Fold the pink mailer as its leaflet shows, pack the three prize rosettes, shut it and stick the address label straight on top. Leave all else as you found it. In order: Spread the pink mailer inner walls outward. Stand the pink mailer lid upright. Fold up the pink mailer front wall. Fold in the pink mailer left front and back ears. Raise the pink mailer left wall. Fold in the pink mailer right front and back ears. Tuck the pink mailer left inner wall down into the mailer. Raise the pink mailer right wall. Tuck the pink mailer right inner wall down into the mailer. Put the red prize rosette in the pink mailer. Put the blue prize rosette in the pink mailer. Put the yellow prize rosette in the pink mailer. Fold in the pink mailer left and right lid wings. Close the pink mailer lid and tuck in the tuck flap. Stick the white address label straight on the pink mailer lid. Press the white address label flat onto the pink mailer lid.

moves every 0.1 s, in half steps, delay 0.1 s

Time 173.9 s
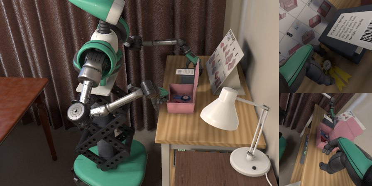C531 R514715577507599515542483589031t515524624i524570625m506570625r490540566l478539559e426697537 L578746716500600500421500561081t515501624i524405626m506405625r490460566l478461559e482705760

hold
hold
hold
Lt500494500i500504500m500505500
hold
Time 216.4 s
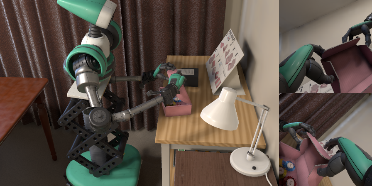C531 R543706609536569563514429569067t515506624i523588625m506588625r490540566l478539559e449698526 L539709648586506450502599516069t515495624i524412625m506412626r490460566l479461560e418730693

R505500504494470526500 L502502499501506502500m501501499e509504526
R504502502495472523500 L502502499501508502500e512504531
R501502504496476518500 L500500500504514502500e516504540
R497506502495480511500 L500500500508520504500t502499500
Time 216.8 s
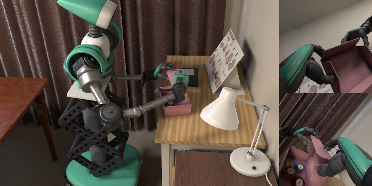C531 R543706609510575565511434574067t515506624i523588625m506588625r490540566l478539559e460695529 L539709648584507447502599517069t515496624i524412625m507412625r490460566l479461560e419731697

R494506502495484506500 L500498500509526506500t502498500
R493508500495488503500t502501500 L499496498512532506500
R490512503498488501500 L498496497515536507500m499500501
R490514503500486500500 L498496494516536508500t502497501
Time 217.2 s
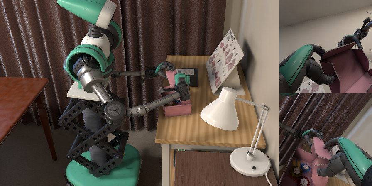C531 R541707609500577564506436577069t515505624i523588625m506590625r490540566l478539559e466695532 L538709648572515432503597524068t515496624i523415625m507412625r490460566l479461560e426731710

R488516501498486501500m500498500 L498498494519534509500i501501501
R488516501498486501500m500497500 L497500495521532509500t502496501
R488516501499486498500m500496501 L495500496521530509500i501499501
R490516503500488500500m500495501 L495500496516524508500t501495500i500499500
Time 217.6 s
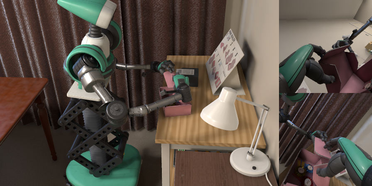C531 R539709609494577564498436577070t516505624i523589625m506591625r490540566l478539559e467695534 L536710646553529420504593536068t516497625i524415626m506412626r490460566l479461560e438727727

R494512502498492501500t500503500 L497500495512516506500t501495500
Rm500494501 Lt500494500i500498499
Li500498499
hold
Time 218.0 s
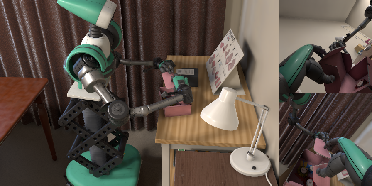C531 R538710609491577564494436576070t516504624i523589625m507591625r490540566l478539559e469696535 L535711645544536418504590542068t516496625i524413626m506412626r490460566l479461560e445723735

Rt499504501m500493500 L500498500i500499500
R500508503497500500500 L500498500500502500500t500494500
R496510501496498498500 L498500497507504503500
R492514499497496495500m499493500 L495502493513508505500t499495500
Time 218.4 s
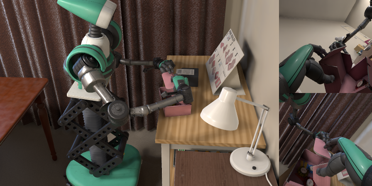C531 R537710609491577563494436577070t516505625i523589625m507590626r490540566l478539559e469696535 L535710645544537418504590543068t516495624i524412625m506412626r490460566l479461560e445723735

R487522499495494493500t498504500 L493502490521510509500t499495500
R486526500493492493500m499492500 L493502490528512512500
R488528501493490493500 L495506489529506513500
R491526501494490495500m500492499 L497512490532500514500
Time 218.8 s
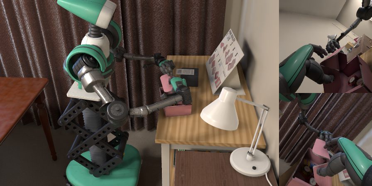C531 R535714608491579561487438578069t515505625i523589625m506590626r490540566l478539559e468696535 L533712644535553422502582557067t515494624i524412625m506412626r490460566l479461560e452716743

R491524501494492495500m500492499 L500514490532494514500
R491522501494494495500t500504499 L501514492531492512500
R493520500495494496500m499492500 L503512493525490511500
R494516499496494498500 L502510496520492508500e541442523
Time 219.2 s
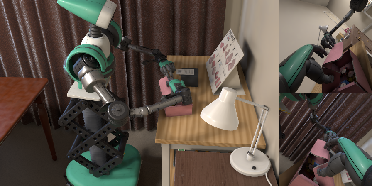C531 R533717608490581558480441578069t514505624i523589625m507589625r490540566l478539559e468697536 L533716642532571437493568573067t515494624i524412625m506412626r490460566l479461560e462703753

R497510500t500504500 L500504497511496505500t500496500
L500500500504498502500
L499498498
R500504500499502498500 Lt501497500
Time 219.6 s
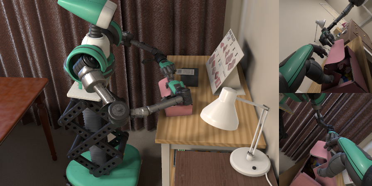C531 R532719608489581558478441578068t515505624i523589625m506588625r490540566l478539559e469697536 L533717642532576444488562577067t515494624i524412625m506412626r490460566l479461560e467695756

hold
Rt501504501
Rm500494499 L500498500506500501500
L502498503511500502500
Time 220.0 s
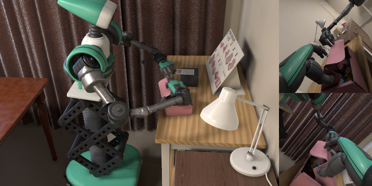C531 R532719608489581558478442578068t515505624i523589625m506588625r490540566l478539559e468697536 L533717642532576444489562578068t515495624i524412625m506412626r490460566l479461560e468695756

L506494508518500502500
Rm500495500 L508494511524500503500
L508496514526500501500
L505502514523500501500t500501500
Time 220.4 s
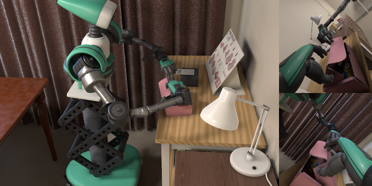C531 R532719608490581558478442578067t515505625i523589625m506587625r490540566l478539559e468697536 L534717644531584455488551585065t515492624i524412625m506412626r490460566l479461560e471691757

Rm500496500 L502504513516500501500t500503500
L498504511
Rm500496500 L497504507
L498502504t500501500
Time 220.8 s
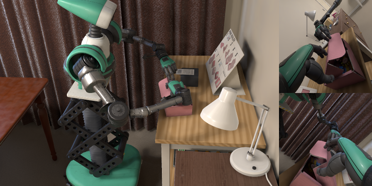C531 R532719608490581558478442578067t515506625i523589625m507587625r490540566l478539559e468697536 L534718647530588462488543590067t515494624i524412625m506412626r490460566l479461560e472690757

Rm500497500
hold
hold
hold
R500498497t500497500i500505500m500504500
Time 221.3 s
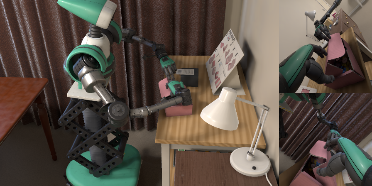C531 R532719608490581558478442578067t515506625i523589625m507587625r490540566l478539559e468697536 L534718647530588462488543590068t515495624i524412625m506412626r490460566l479461560e472689757

R500496493t499489500i500511500m500512500
R499494488t500485499i500513500m500517500
R498488484t500486498m500512500
R497466475t500495499m500505500e496478483
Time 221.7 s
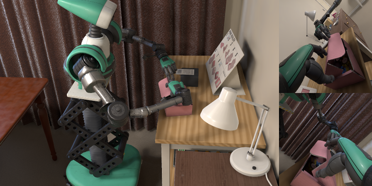C531 R532719607490581557478442578090t515495625i524600626m507599626r490540566l478539559e468697535 L534718647530588462488543590068t515495624i524412625m506412626r490460566l479461560e472689757

R497446468498504501500 Li499500500
R497450475493512505500
R499470491489522508500m500499500
R499486506485528510500
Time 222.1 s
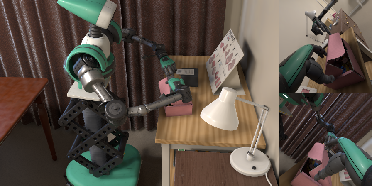C531 R532711602491582556482443580096t515490624i523602625m507604626r490540566l478539559e466693531 L534718647530588462488543590068t515495624i523412625m506412626r490460566l479461560e472689757

R501494512485530510500 Li501500500
R500498514484532512500
R500500517483534510500
R501500519483534510500
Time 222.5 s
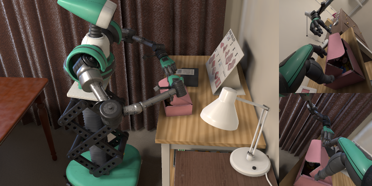C531 R532709603495587548503452588096t515490624i523602625m507603626r490540566l478539559e461689527 L534718647530587462488543590068t515495624i523411625m506412626r490460566l479461560e472689757

R501502519484534512500
R503502518484534512500
R501502519484534512500
R501502519483534510500 Li501501501
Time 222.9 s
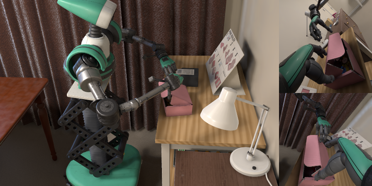C531 R533710606498593538528464589096t515490624i523602625m507603626r490540566l478539559e459686524 L534718647530587462488543590068t515495624i523411625m506412626r490460566l479461560e472689757

R501504519483534510500
R501502519484536512500
R503502518484536512500
R504502519484534512500e521482505 Li501501500
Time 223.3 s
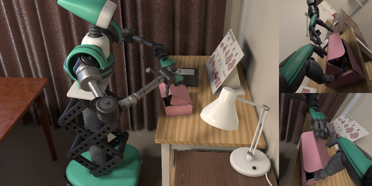C531 R533711610499596527551478583096t515490624i523602625m507603626r490540566l478539559e460682523 L534718647530587462488543589068t515495624i524412626m506412626r490460566l479461560e472689757

R502504520484534512500
R502504520484534512500 Li501501499
R501504519483534510500 Li500501499
R501504519481534511500
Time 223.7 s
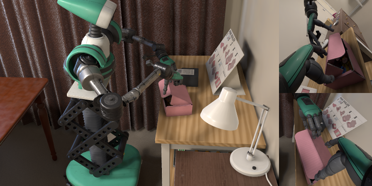C531 R534712613496599516571491570096t515490624i523602625m507603626r490540566l478539559e465679525 L534718647530587462488543589068t515495624i524412626m506412626r490460566l479461560e472689757

R504504519482536513500
R504504519482536513500 L500500500
R504504519484534512500
R501504519483534510500
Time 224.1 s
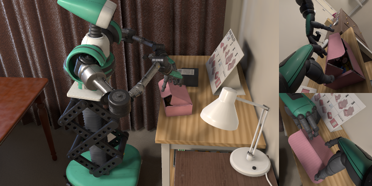C531 R534713616490599505586506551096t515490624i523602625m507603626r490540566l478539559e473679530 L534718647530588462488543590068t515495624i524411625m506412626r490460566l479461560e472689757

R503504518483532510500
R502502516485528510500
R502502513489522508500 Li500501501
R500502507493512505500
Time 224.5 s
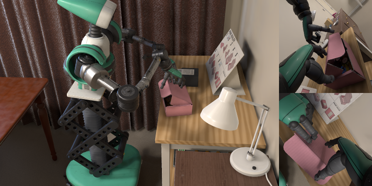C531 R535713619483599497594517530096t515490624i523602625m507603626r490540566l478539559e482678538 L534718647530588462488543590068t515495624i524412625m506412626r490460566l479461560e472689757

hold
hold
R500498500500500500500
Li500501500
R496502505499500496500t500508501i500496500m500495500
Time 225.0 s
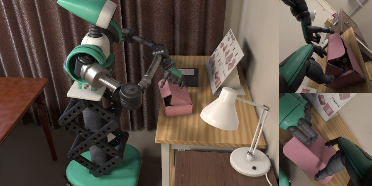C531 R535714620481598495595519524096t515490624i523602625m507603626r490540566l478539559e484677541 L534718647530587462488543590068t515495624i524412626m506412626r490460566l479461560e472689757

R490506510503500488500t500514501i500491500m500490500
R484514516505502479500i500492499m500489499
R481518518508502470500t500503500i500495499m500496500 L499502498
R486522518509502464500t500502500i500500499m500496500e477518482 Li500501499
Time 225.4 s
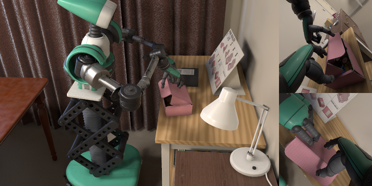C531 R533715622489599497596512524076t515502625i523593626m507594625r490540566l478539559e483679540 L534718647530587462488543589068t515495624i524412626m506412626r490460566l479461560e472689757

R494522509509502461500m500499500 L498502501
R507526503507500468500t500512500i500496500m500494500r500500498l500500499 L498502501
R518528502505500479500t501521499i500491500m500491499r500500497l501500497 L500502500
R526526501503500493500t501512500i500495501m500495500r500500497
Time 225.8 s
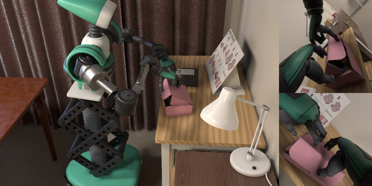C531 R533719625513599503596487523071t514505625i523591625m507590625r490540566l478539559e478683536 L534719647530588462488543590067t515495624i523413625m506412626r490460566l479461560e472689757

R527518503500500503500t501492500i500502500m500503500r500500502l500500502 Li501499501
R520514500497500507500t500486500m500505501r500500502l500500502
Rt500487499i501503499m499505500r500500502l500500502
Rt500492499m500501500
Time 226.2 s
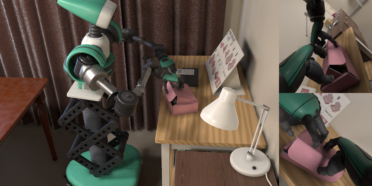C531 R538723625514599503596486523068t515506625i523589626m507589625r490540565l479539559e478685537 L534719647530588462488543590068t515495624i524411626m506412626r490460566l479461560e472689757

R500500500t500498500
Rt500507501i500498501m500496500r500500499l500500499
Rt500511501i499496501m500496500r500500497l500500498
Rm500496500l501500497 L503498500
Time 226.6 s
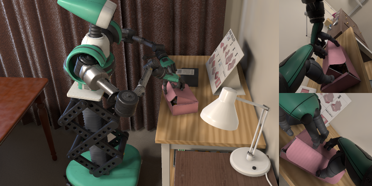C531 R538723625514599503596486523074t515500624i524590625m506590625r490540566l479539559e478685537 L534719647530588462488543590068t515495624i524411626m506412626r490460566l479461560e472689757

Rt500507500m500496500r500501498 L520492508
Ri500497500m500496500r500501498l500501498 L544484513501500502500
L572488515507500510500
Ri500496500r500501498 L589498510511500519500
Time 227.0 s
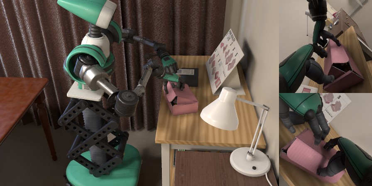C531 R538723625514599503596486523067t515506625i523588626m506588625r490541562l479540556e478685537 L538717648530588463488542590068t515495624i524412626m506412626r490460566l479461560e473690756

R500502500501500502500t500505500m500496500l500500499 L596510503516500526500
Rt500504500i500497500r500501498l500500498 L594516494519502526500
Rt500503500i500499500m500497500 L586522476519502526500e586500414
Rt500501500m500498500l501500500 L577528457517502524500e583494406
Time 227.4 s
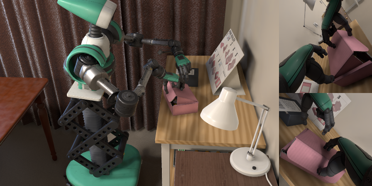C531 R538723625514599503596486523066t515506625i524587626m506588625r490542560l478540554e478685537 L556719649515595472483531594068t515495624i524412626m506412626r490460566l479461560e487694744

Rm500499500r500499501 L567536442515500521500
Rr500499502l501500502 L555544439514500517500
Rt501500500i500500499r500499502 L531550453510500510500
Rr500500502l500500502 L507552473
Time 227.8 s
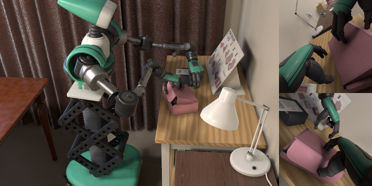C531 R538723625513599503596486523067t515506625i524587626m506588625r490541561l479540555e478685537 L569726639500598482481517597068t515495624i524412626m506412626r490460566l479461560e502693724

R500500500r500500502 L492540489
Ri500500501l500499502 L487522495
Rr500500501 L489508498
Rr500500501 L494504499
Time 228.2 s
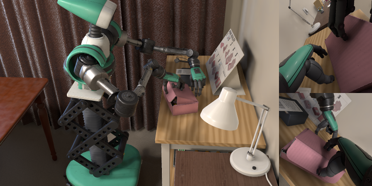C531 R538723625513599503596486523067t515505625i524587625m506588625r490541563l479540557e478685537 L569734635498599484481515597068t515495624i524412626m506412626r490460566l479461560e503696719

hold
Rt499500500
hold
R498500501500498500500t500501500m500500499
R497498502499496498500t500501500m500501500
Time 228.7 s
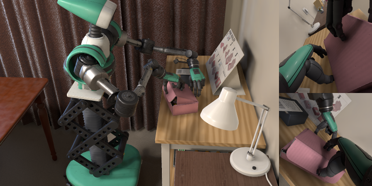C531 R538723625513599503596486523068t515505624i524587626m506588625r490541564l479539558e478685537 L568735635498599484480515597068t515495624i524412626m506412626r490460566l479461560e503696720

R495494503499492498500t500499500i500501500
R495492506500488497500t500498500i500502500m500502500
R490490507502486496500t500497500i500503500m500503500
R487492507501488494500t501497500i500504500m500503500
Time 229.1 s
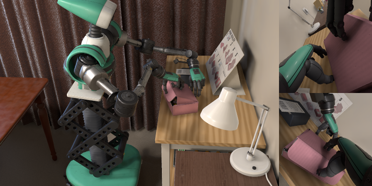C531 R537722626514599504595486528070t515504624i524588626m506589625r490541564l479539558e478684537 L568735635498599484480515597068t515495624i524412626m506412626r490460566l479461560e503696720

R484496502503492493500t501491500i500509500m500509500r500500501l500500501
R480504497505496489500t501487499i500512499m500512500
R480506497505498489500t500490499m500510500r500500501l500500501
Rt499496499r500499501
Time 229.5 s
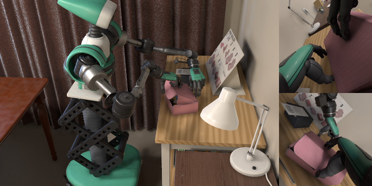C531 R534722627519598507592480533090t516494624i524599626m507598625r490541565l479539559e475685534 L568735635498599484480515597068t515495624i524412626m506412626r490460566l479461560e503696720

Rt499500500i500502500
hold
hold
R501494502497500507500t500505501i500496501m500497500
